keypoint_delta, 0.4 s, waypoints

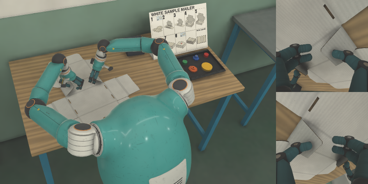R -133 1274 1203, -23 96 -15, -20 -20 -96, 40, tips 0 -29 131, 12 28 130, -12 28 130. L -238 1274 1136, 23 96 14, -96 20 22, 40, tips 0 29 131, 12 -28 130, -12 -28 130. Base. Camera 2123, 7 75 66, 100 -10 0

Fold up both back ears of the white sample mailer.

R503524496468494497504496486t500499499i500500500m500500500 L503524495517493528512495490t500501500i500500500m500500500 B500500500
